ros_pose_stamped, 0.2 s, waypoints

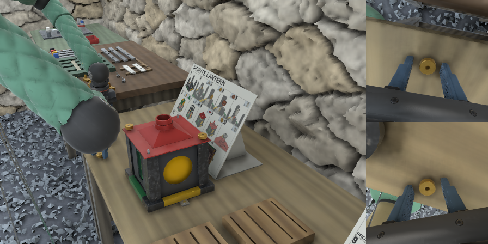R 456 -96 18, 0 0 -100, 55 -83 0, 45. L 563 207 17, 0 0 -100, 100 -5 0, 45. Camera 250 -1220 660, 40 81 -43, 89 -46 -4
right_pose: {position: {x: 0.4561, y: -0.0964, z: 0.0178}, orientation: {x: 0.958, y: 0.288, z: -0.002, w: 0.002}}
right_gripper: {position: 0.0452}
left_pose: {position: {x: 0.5630, y: 0.2068, z: 0.0173}, orientation: {x: 0.726, y: 0.688, z: -0.002, w: 0.000}}
left_gripper: {position: 0.0450}

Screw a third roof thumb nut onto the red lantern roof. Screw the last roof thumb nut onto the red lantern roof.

right_pose: {position: {x: 0.4571, y: -0.0970, z: 0.0177}, orientation: {x: 0.958, y: 0.288, z: -0.001, w: 0.002}}
right_gripper: {position: 0.0052}
left_pose: {position: {x: 0.5641, y: 0.2062, z: 0.0170}, orientation: {x: 0.726, y: 0.687, z: -0.002, w: 0.000}}
left_gripper: {position: 0.0050}
